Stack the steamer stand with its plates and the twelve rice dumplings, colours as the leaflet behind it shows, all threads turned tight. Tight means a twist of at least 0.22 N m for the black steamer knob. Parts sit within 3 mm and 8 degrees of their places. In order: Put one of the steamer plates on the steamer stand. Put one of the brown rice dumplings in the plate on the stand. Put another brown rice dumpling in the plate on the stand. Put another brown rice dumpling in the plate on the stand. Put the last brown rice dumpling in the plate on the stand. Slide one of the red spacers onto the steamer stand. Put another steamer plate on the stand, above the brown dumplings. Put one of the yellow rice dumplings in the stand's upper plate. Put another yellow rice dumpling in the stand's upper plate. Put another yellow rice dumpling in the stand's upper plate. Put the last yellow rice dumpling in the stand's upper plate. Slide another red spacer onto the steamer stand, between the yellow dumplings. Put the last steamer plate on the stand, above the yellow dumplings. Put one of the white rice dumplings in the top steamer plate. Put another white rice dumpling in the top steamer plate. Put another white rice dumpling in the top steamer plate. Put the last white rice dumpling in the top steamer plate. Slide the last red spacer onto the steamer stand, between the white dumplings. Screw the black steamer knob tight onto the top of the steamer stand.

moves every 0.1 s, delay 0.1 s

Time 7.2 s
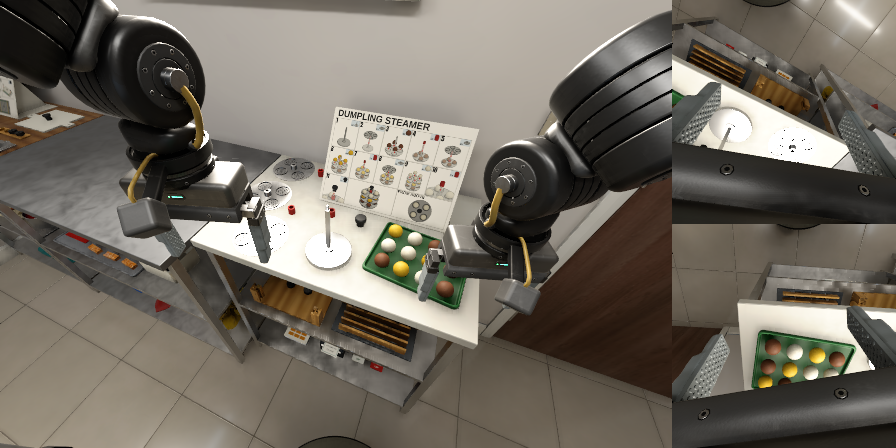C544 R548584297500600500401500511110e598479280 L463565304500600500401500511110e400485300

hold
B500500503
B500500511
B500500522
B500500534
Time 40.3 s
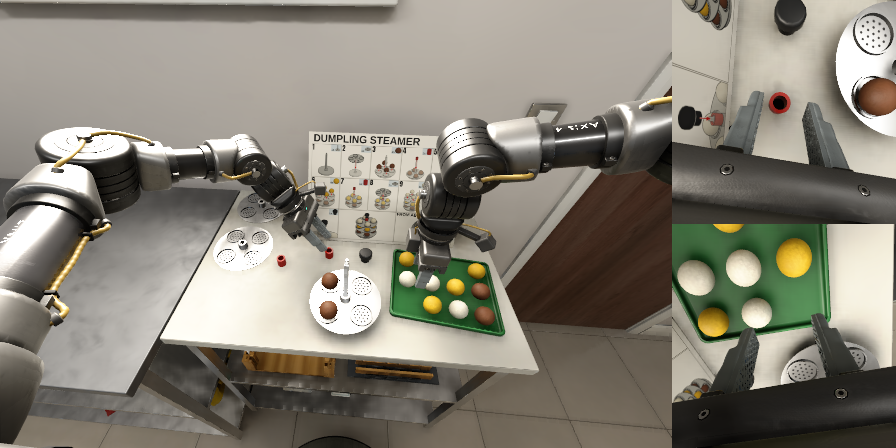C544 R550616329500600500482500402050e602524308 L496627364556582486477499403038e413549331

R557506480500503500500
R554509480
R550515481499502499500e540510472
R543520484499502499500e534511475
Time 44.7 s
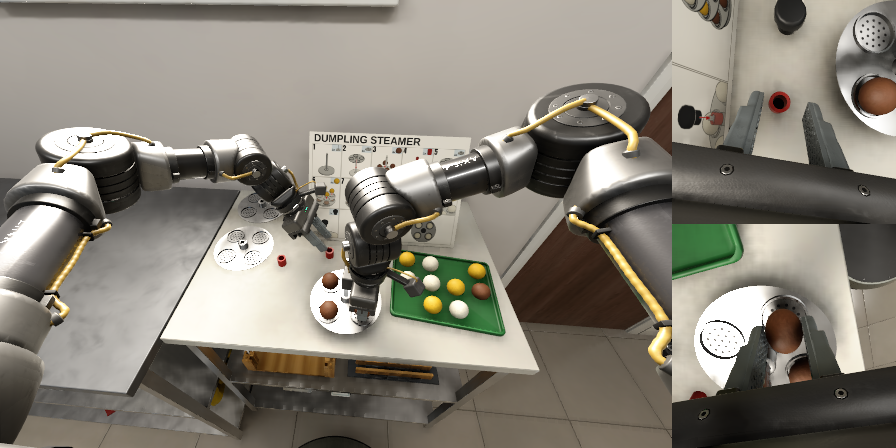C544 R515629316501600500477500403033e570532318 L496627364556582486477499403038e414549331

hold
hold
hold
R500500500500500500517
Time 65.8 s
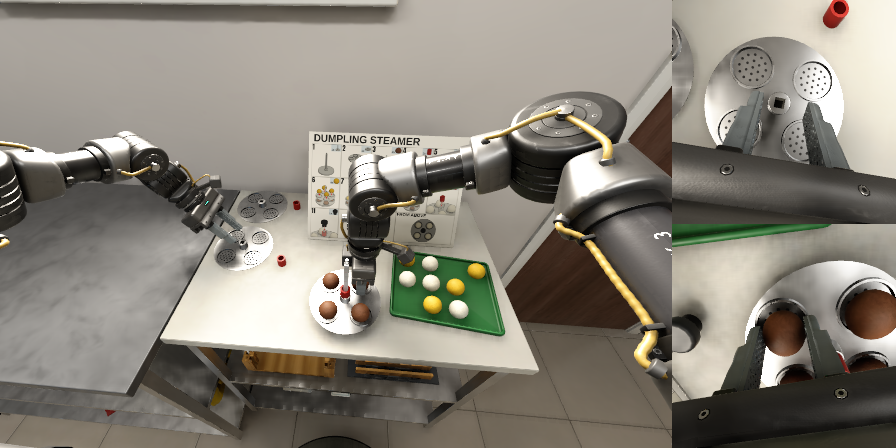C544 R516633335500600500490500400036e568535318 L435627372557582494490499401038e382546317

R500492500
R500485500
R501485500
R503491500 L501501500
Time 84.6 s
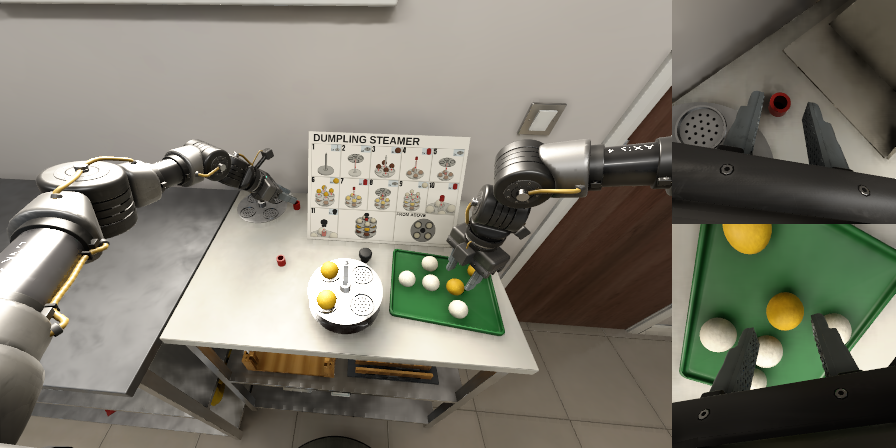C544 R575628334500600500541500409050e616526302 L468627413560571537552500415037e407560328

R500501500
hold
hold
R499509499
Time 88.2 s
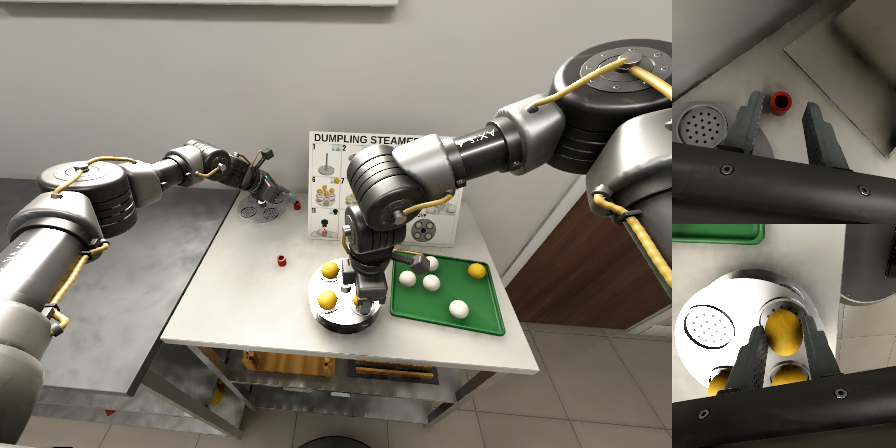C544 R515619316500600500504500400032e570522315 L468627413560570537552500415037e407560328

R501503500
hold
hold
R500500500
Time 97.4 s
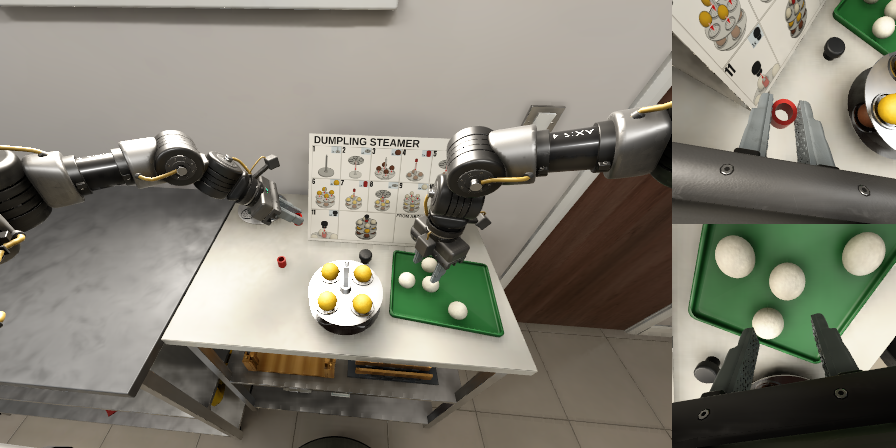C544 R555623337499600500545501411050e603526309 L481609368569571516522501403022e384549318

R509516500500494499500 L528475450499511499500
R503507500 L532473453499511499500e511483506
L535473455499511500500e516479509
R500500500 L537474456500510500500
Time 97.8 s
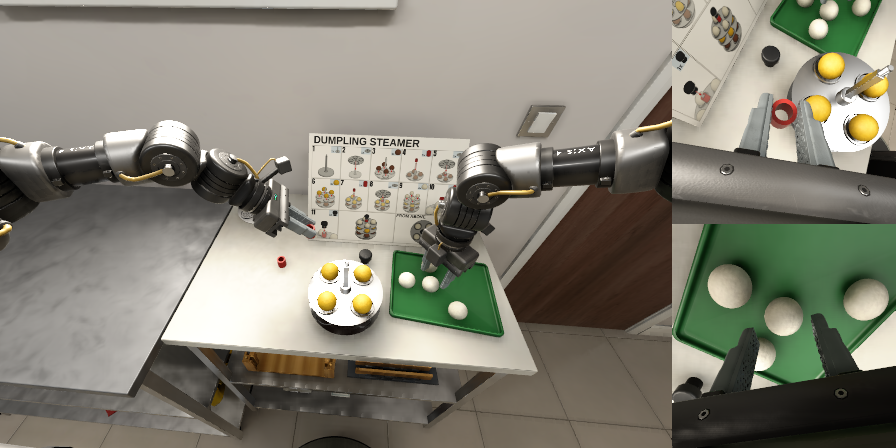C544 R561630337500600500553500415050e606530308 L491599348571571506508501400022e385543318

L536477459500510500500
L532484463500509500500
L524494472499507500500
L516505482499505500500
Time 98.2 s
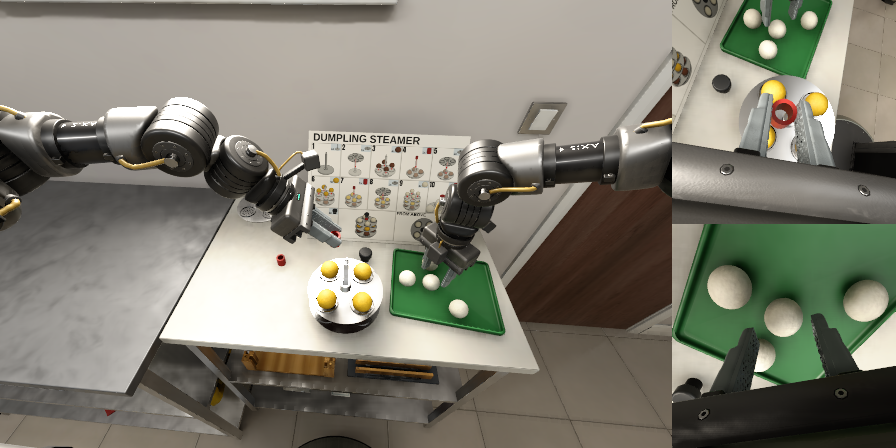C544 R561628338500600500553500415050e605529308 L504589331570571497495501400022e393535323

L508508491
L503506496
hold
hold
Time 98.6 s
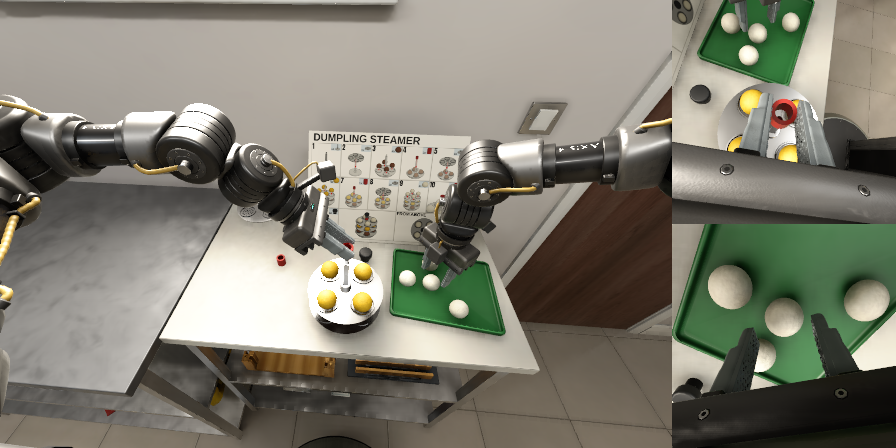C544 R561628337500600500553500415050e605529308 L509590326570571493491500400022e398536325

L500500500500501500500
hold
hold
hold
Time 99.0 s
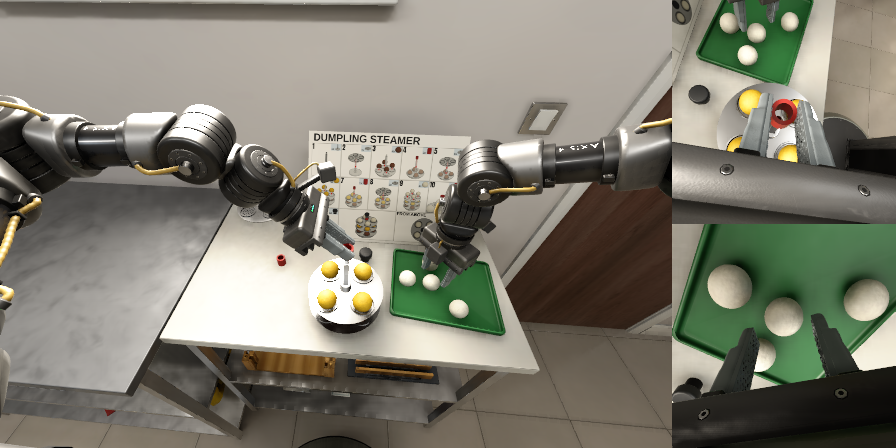C544 R561628337500600500553500415050e605529308 L509591326570571493490500401022e398536325

hold
L499508499
L499517500501500499500
L499529500
L500536500
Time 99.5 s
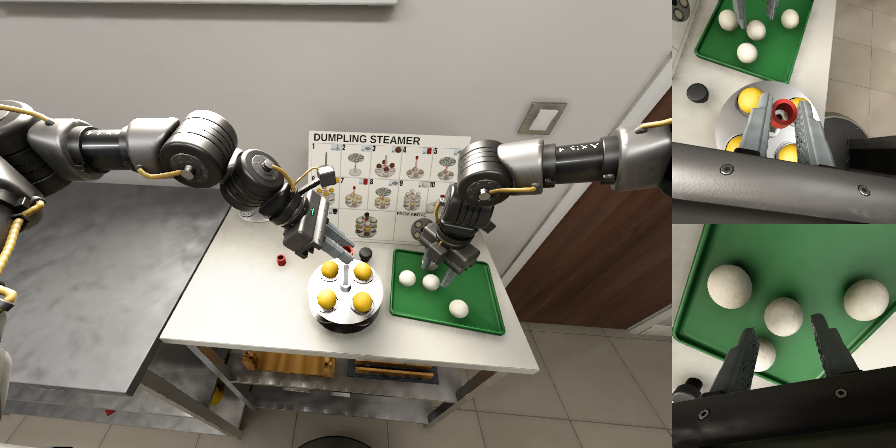C544 R561628338500600500553500415050e605529308 L508593326570571493490500401022e397539325

L500539500
Re501500500 L500537500e502523501
L500529499
L500519499
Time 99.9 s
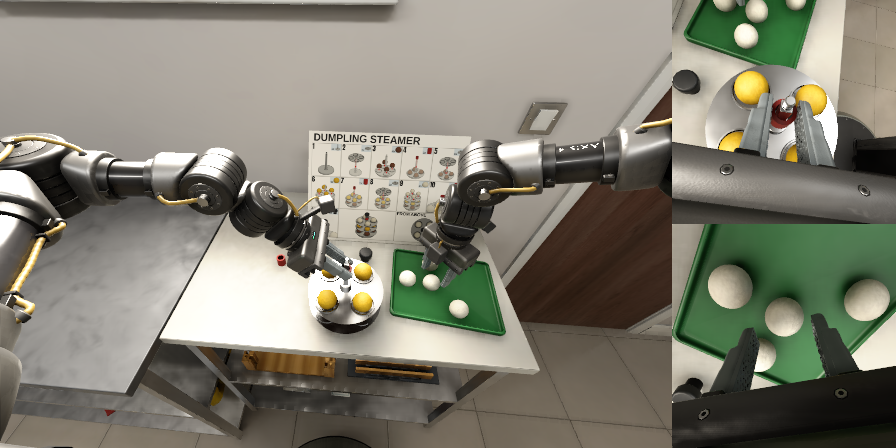C544 R561628337500600500553500415050e606529308 L509608326571570493489501401022e398549326

L500509499
L499503500
hold
hold
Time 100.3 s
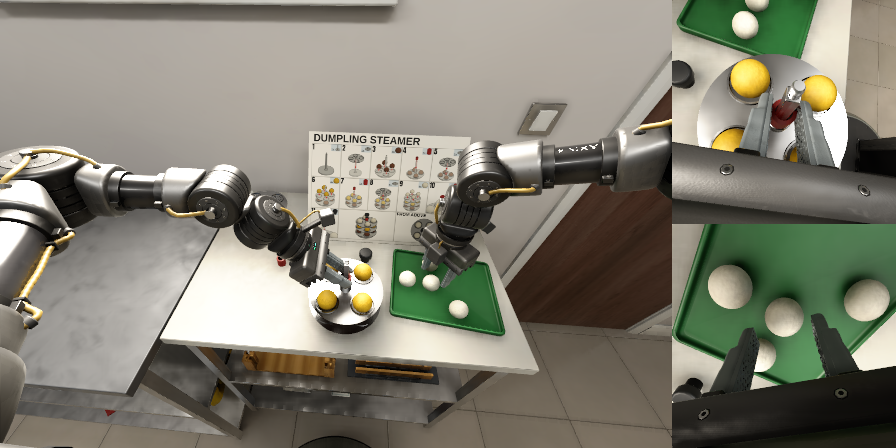C544 R561629337500600500553500415050e606529308 L508613326571570493490501401022e398553326

hold
hold
L500500500500500500516
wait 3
L499498500
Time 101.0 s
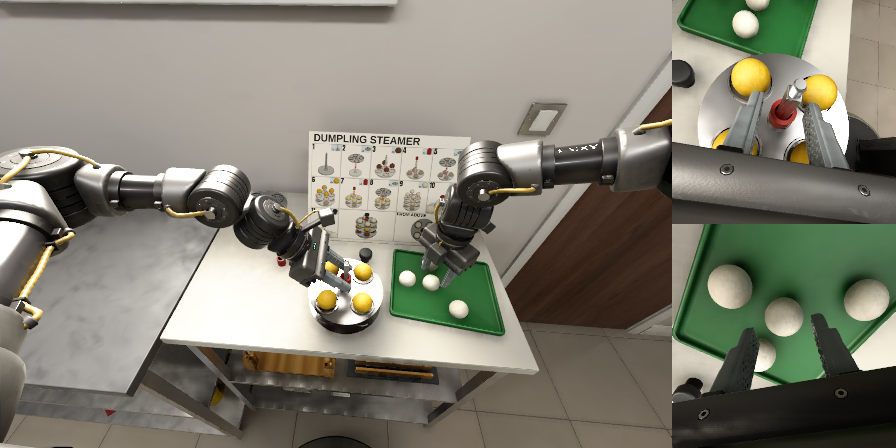C544 R561629337500600500553500415050e606529308 L508613326571570493490501401038e398553326

L491491500499500500500
L482482502
L471474506499498500500
L463470511500496500500
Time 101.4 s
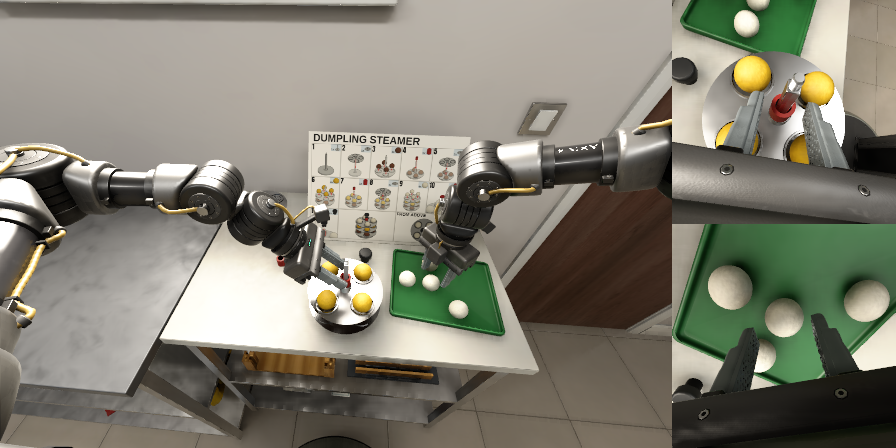C544 R561629337500600500553500415050e605529308 L505610326571570493490500401038e394550324

L458472518500491501500
L457476526500486500500
L458484534500482500500e467488475
Re499497500 L457490540499480500500
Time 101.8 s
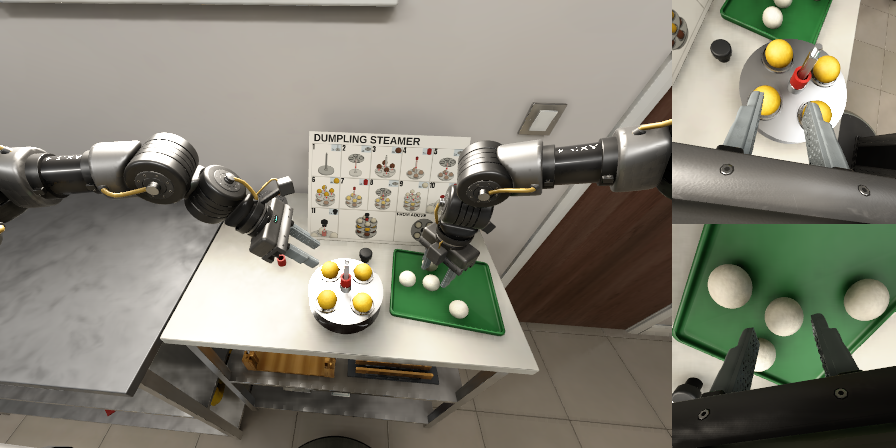C544 R561629338500600500553500415050e606529308 L490599334571571501501500400038e381544316

L459496545500479500500
L461502548500479501500
L464508550500480501500
L465510552500479500500
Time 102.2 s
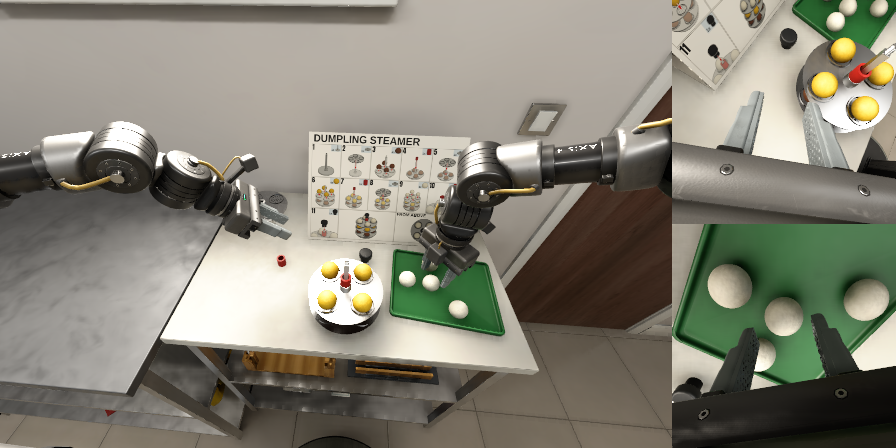C544 R561629338500600500553500415050e605529308 L474597351568570520529499404038e372542308

L467513552500479500500
L469515552500479500500
L470517552501480501500
L471519551501480501500
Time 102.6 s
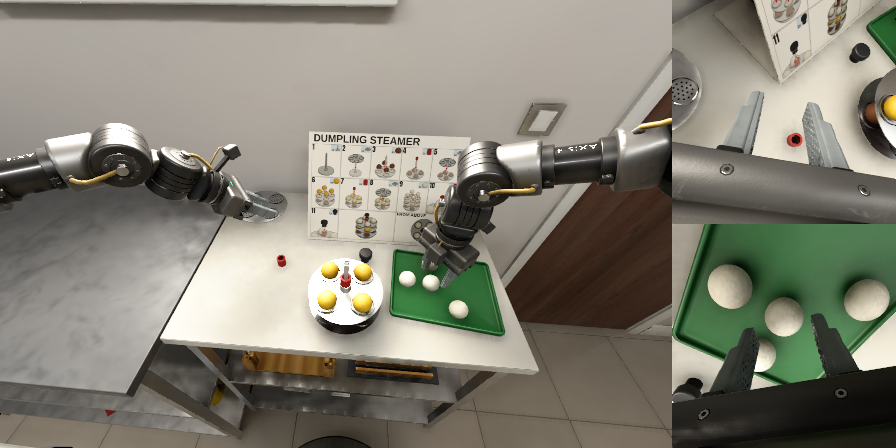C544 R561629337500600500553500415050e605529308 L461602372560571538554499416038e370545307

L472521551500479501500
L472522551500479500500e515508514
L474524550501479500500
L475527549501479501500
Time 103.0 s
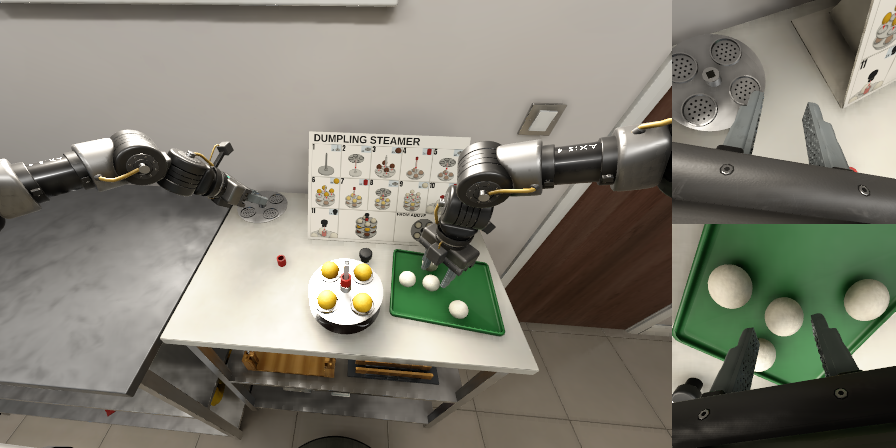C544 R561629337500600500553500415050e605529308 L450610392547571552575499434038e375549311

L479530544500480501500
L484530539500482500500
L491528528501486500500
L496523518501489500500
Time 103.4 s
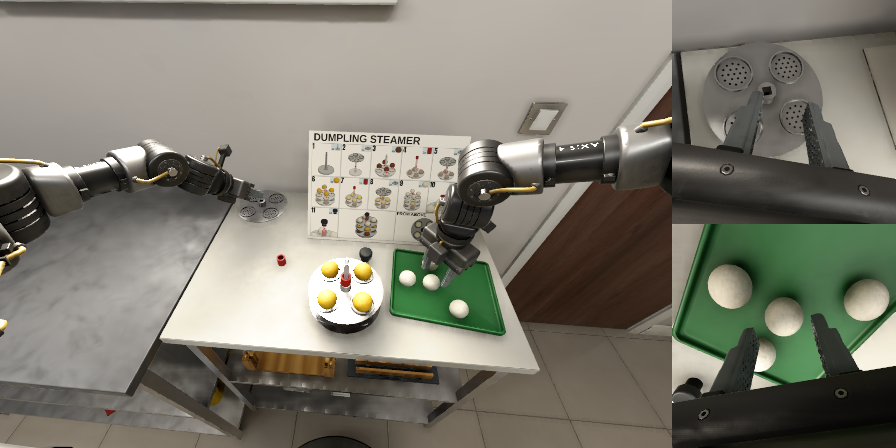C544 R561628337500600500553500415050e605528308 L441620410532571563590499456038e384555318

L500514508
hold
hold
hold
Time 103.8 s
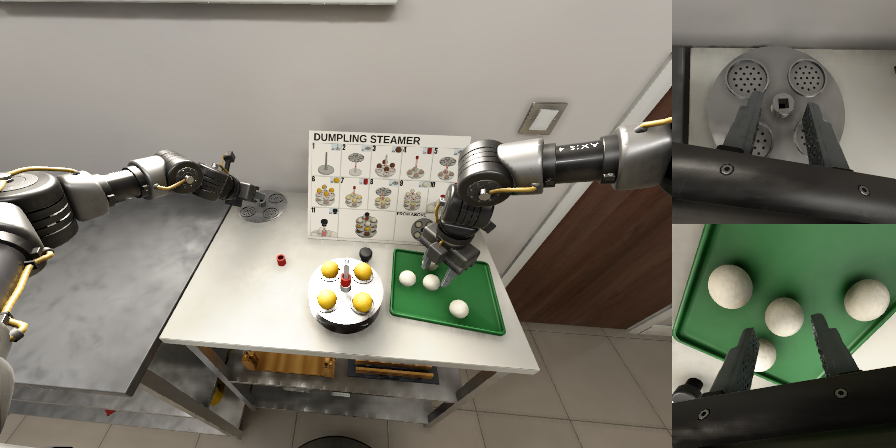C544 R561628337500600500553500415050e605528308 L440627415526571566594499465038e388559320

L500500500
hold
L502501502500500501500
L504504504
L505511507
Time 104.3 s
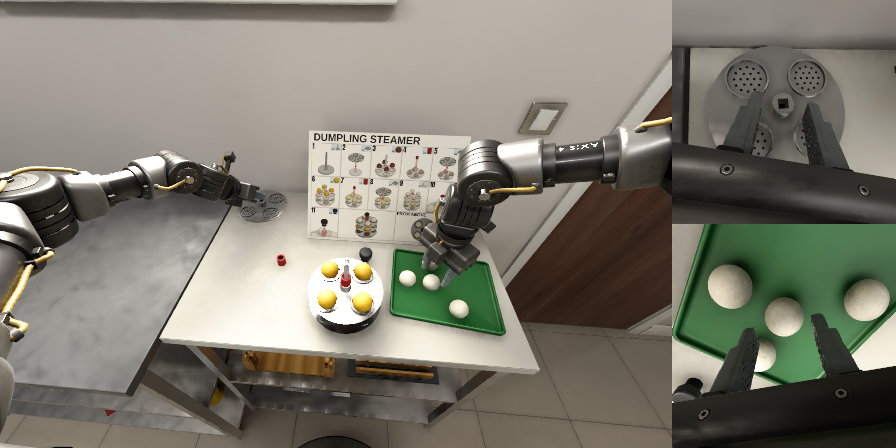C544 R561628337500600500553500415050e605528308 L440627415525571566594500465038e389559320

L504519508
L503522508
L502519507
L502511504
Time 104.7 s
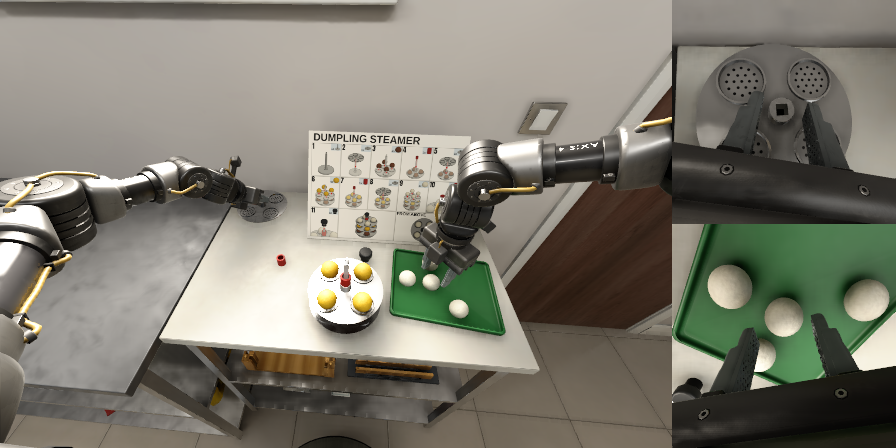C544 R561628337500600500553500415050e605528308 L442633418525571566594500465038e393563322

hold
hold
L500500500501500500462
hold
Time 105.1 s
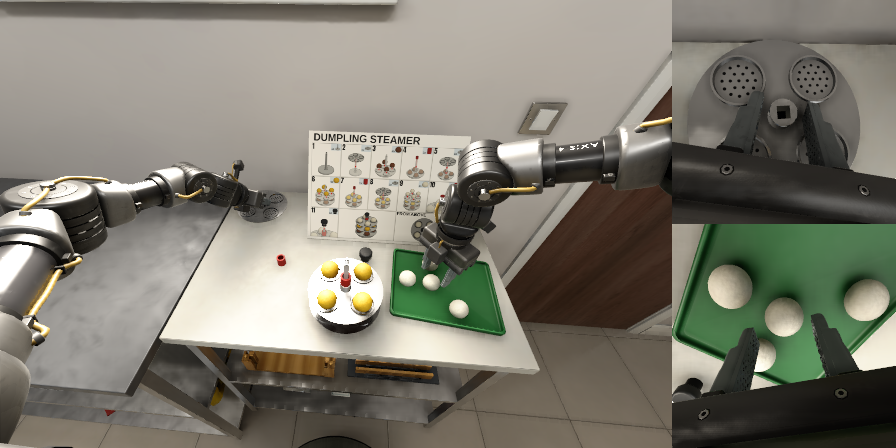C544 R561628337500600500553500415050e605528308 L443636419525571566594500465038e395565323

L500500500
hold
L500497500
L501487499500503500500
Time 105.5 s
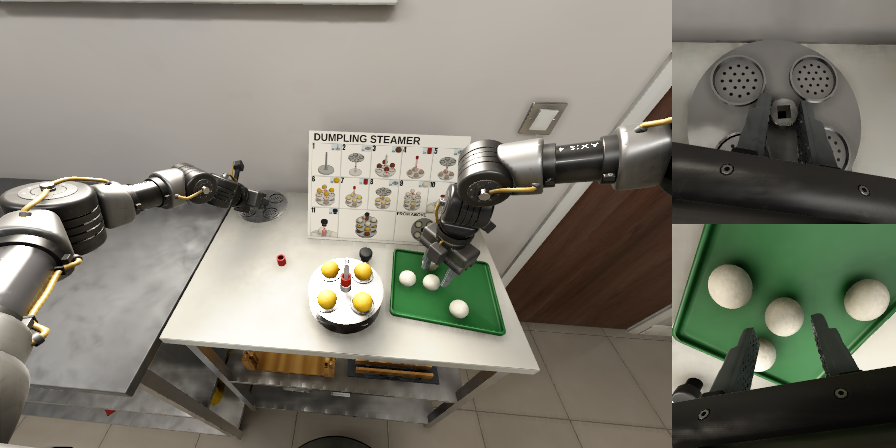C544 R561628337500600500553500415050e605528308 L443636419525571566594500465024e395565323

L502473498500507500500
L505458495500512500500
L508449492500515500500
L512446486500518500500
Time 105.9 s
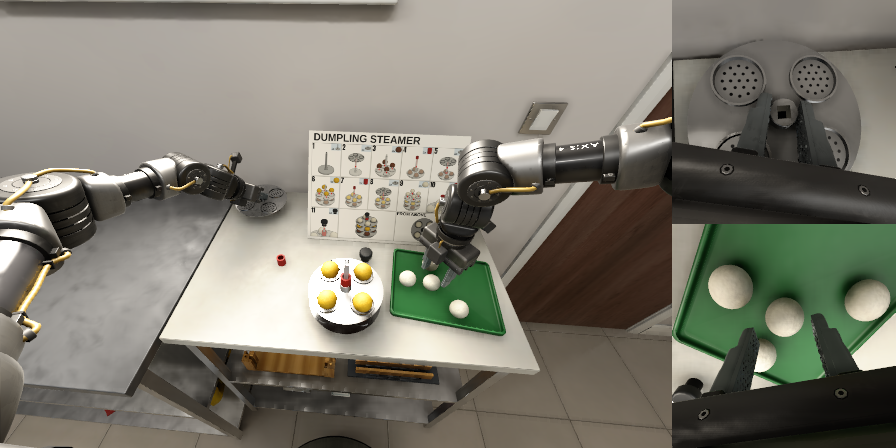C544 R561628337500600500553500415050e605528308 L443627418530571564590500457024e392559322

L516446481500519500500
L521449474500520500500
L525453469500520500500
L529459463500520500500e491474493
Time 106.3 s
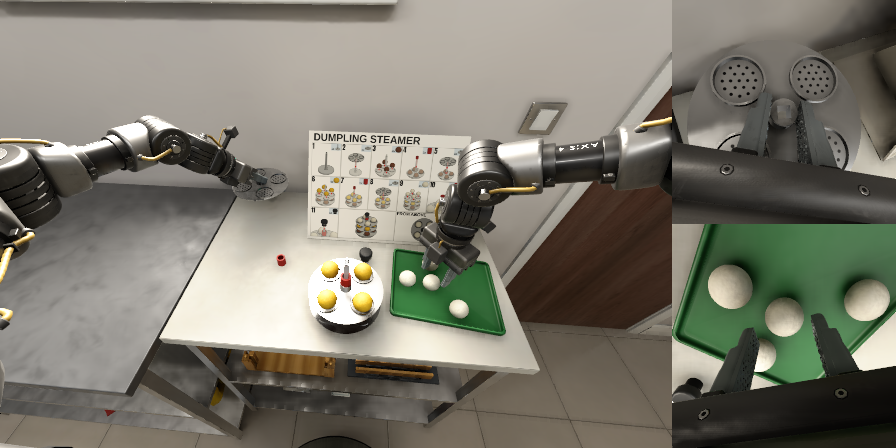C544 R561628337500600500553500415050e605528308 L449607412545571555577501436024e387548320

L532465458499520500500e492475493
L535472454499521500500
L536478452500521500500
L537482451500520499500
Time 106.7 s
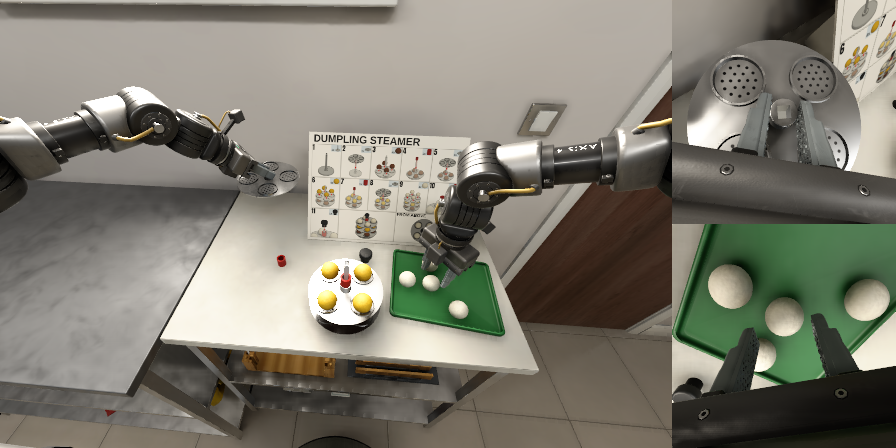C544 R561629337500600500553500415050e605529308 L461594396558571540557501418024e383539317

L538486449500520499500
L538490448499521500500
L538493447499521500500
L538495447500521500500
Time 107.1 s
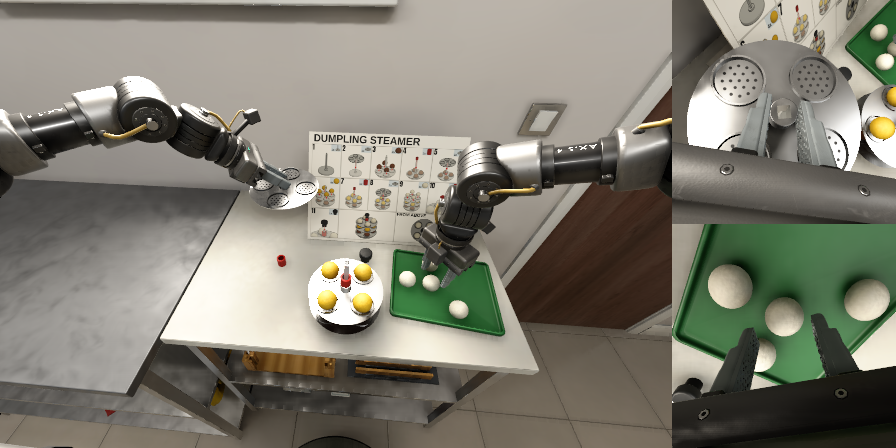C544 R561629337500600500553500415050e605529308 L475588376567571524533501405024e383536316

L539496447500521500500
L538496447500521500500
L538497447499520500500e517494510
L537499447499520499500e518494510
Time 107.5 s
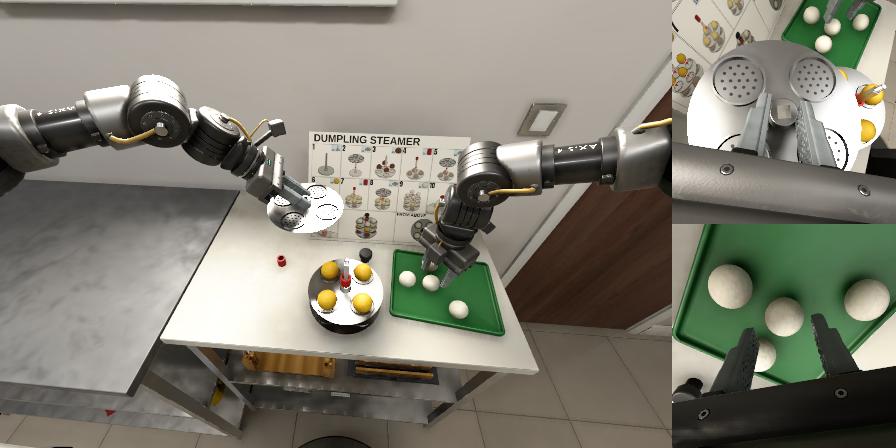C544 R561629337500600500553500415050e605529308 L489586355570571504505501400024e387535319

L536501448500520499500e523498512
L532505452500519500500e524502513
L528508458500517500500e524502512
L520511469500513500500
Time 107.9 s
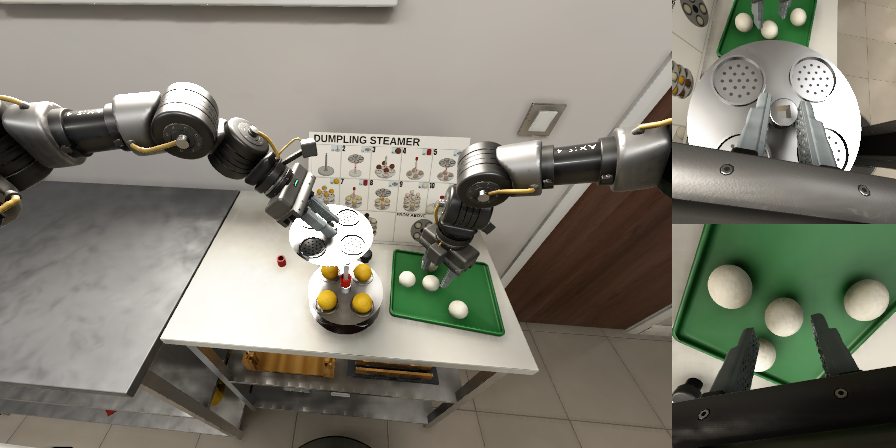C544 R561629337500600500553500415050e605529308 L503587335569571486479501402024e395534323

L512512481500509499500
L505508491
hold
L500499500500500500500
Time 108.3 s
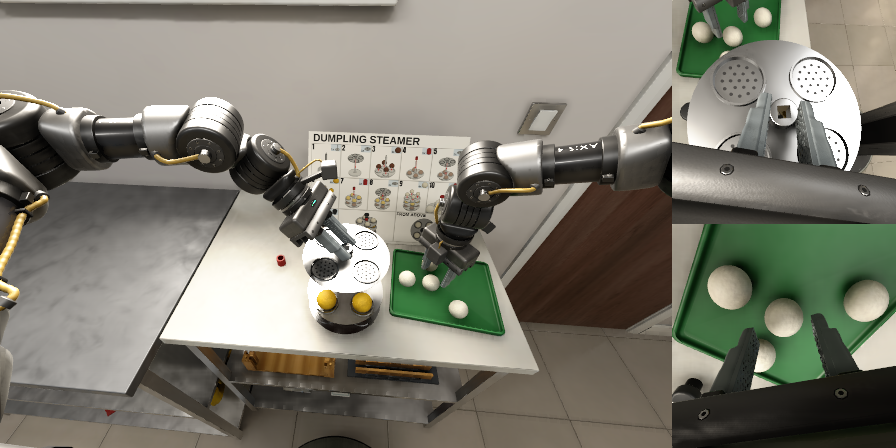C544 R561629337500600500553500415050e605529308 L508591326566571476465501406024e400535326

hold
hold
L501502499
L500505499499501500500
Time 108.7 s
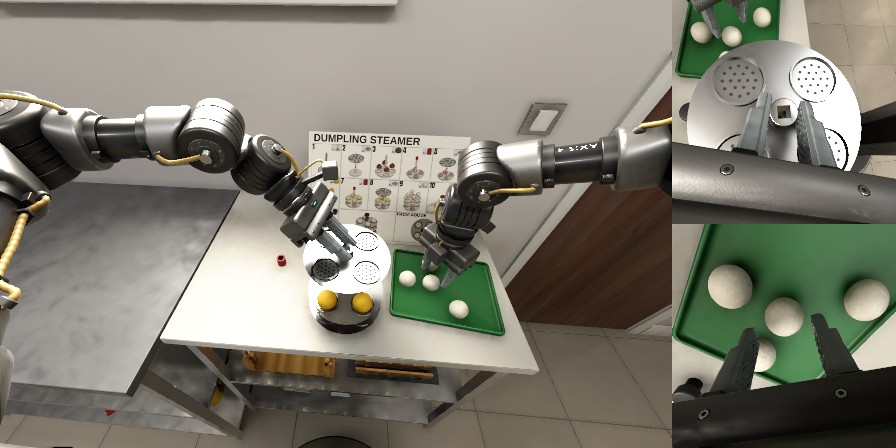C544 R561629337500600500553500415050e605529308 L508591326566571476465501406024e401535326

L500512499
R500501500 L500519499
R500510499 L500529499
R500518499 L500534500
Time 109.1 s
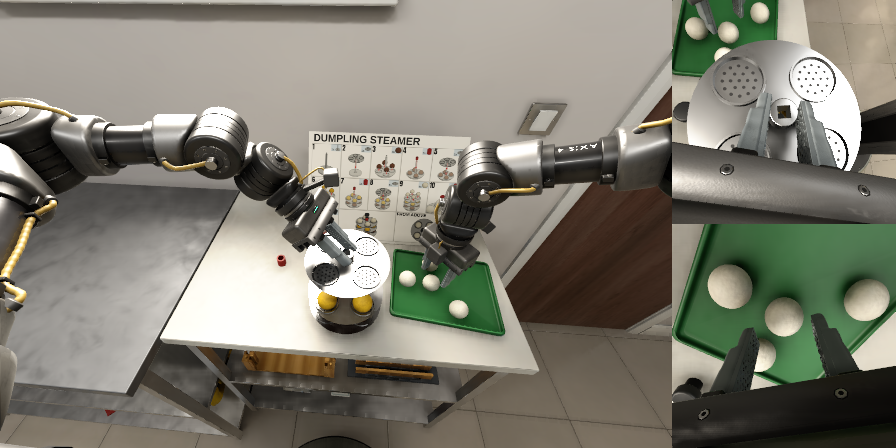C544 R561629337500600500553500415050e605529308 L509596326566571475464500407024e402538327

R500522499 L499531501
R501518500 L500522500
R501511500 L500511499
L500503499
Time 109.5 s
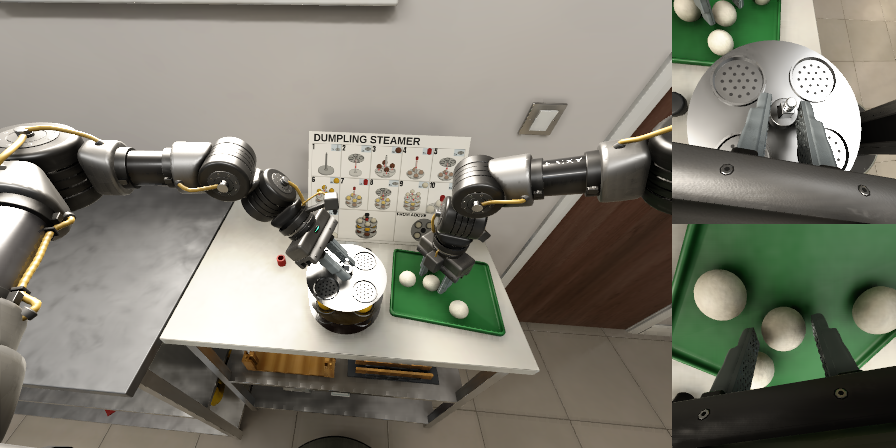C544 R561636337500600500553500415050e605534309 L509607326566571474464500407024e402546327

hold
hold
hold
R500500500500500500481 L500500500500500500514
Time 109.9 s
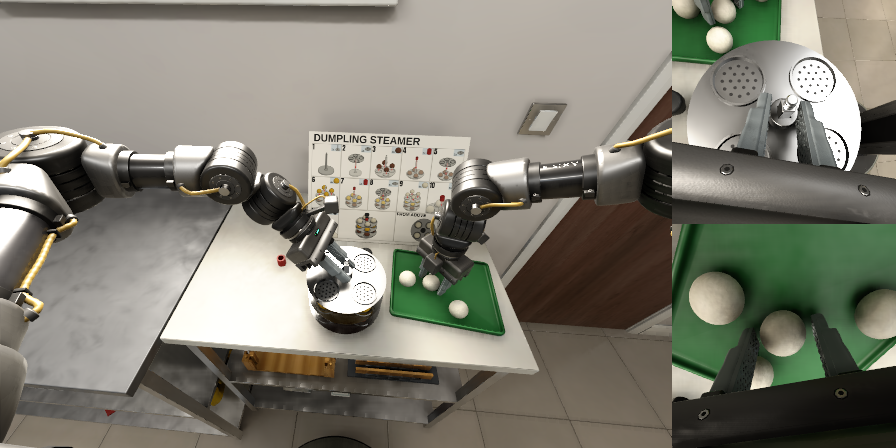C544 R561637337500600500553500415050e605535310 L509608326566571475465500407024e402547328

hold
hold
hold
hold
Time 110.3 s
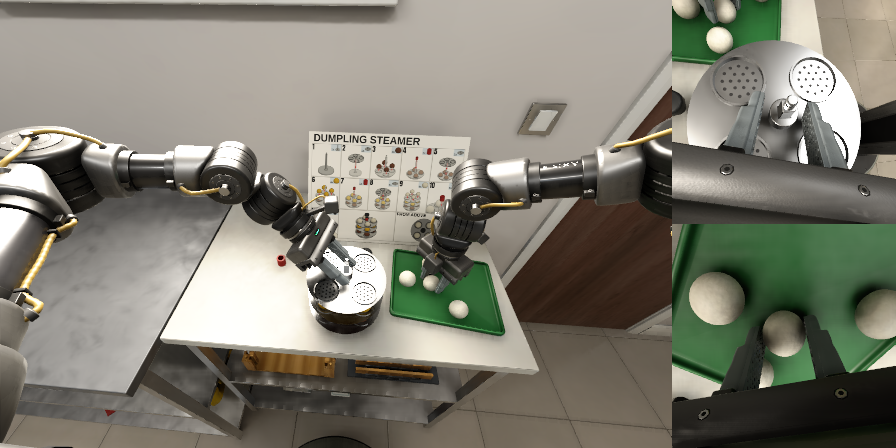C544 R561637337500600500553500415036e605535310 L509608326566571475464500407038e402547328

hold
R499493500 L496495501500500501500
R499481499 L488488504
R496467497e501475495 L477483510502500503500
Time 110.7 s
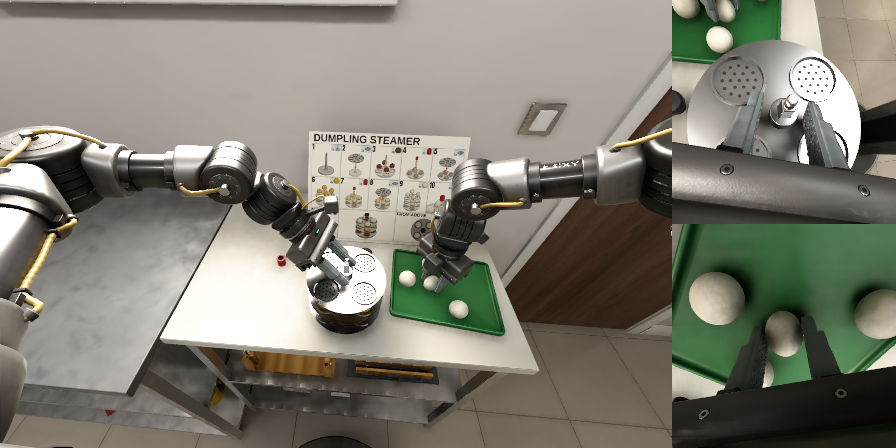C544 R561637337500600500553500415032e605534309 L508608326566571475464500407038e402546327

R491455493e499467493 L465483516503500507500
R482452486e493465494 L458489522504500510500
R473455479499500500500e489468495 L454501528504500511500
R465462474e483472498 L453512532504500511500
